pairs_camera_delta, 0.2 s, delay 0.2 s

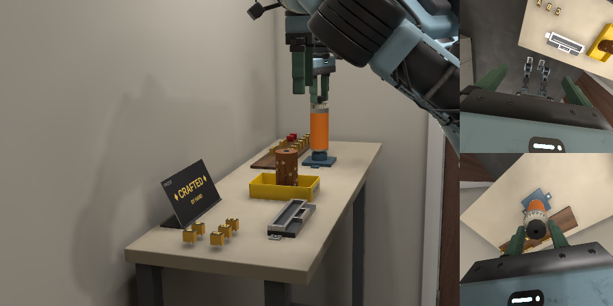R 269 -167 1733, 4 97 23, -67 19 -72, 47. L 135 -128 1055, 4 97 23, 25 -23 94, 110. Base. Camera 443, -4 -97 -23

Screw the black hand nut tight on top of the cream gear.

R: position x=+0 y=+0 z=+0 rotation rx=-2.0 ry=-47.4 rz=-10.8 | L: position x=+0 y=+0 z=+0 | base forward=+0 left=+0 turn_left=+0.0
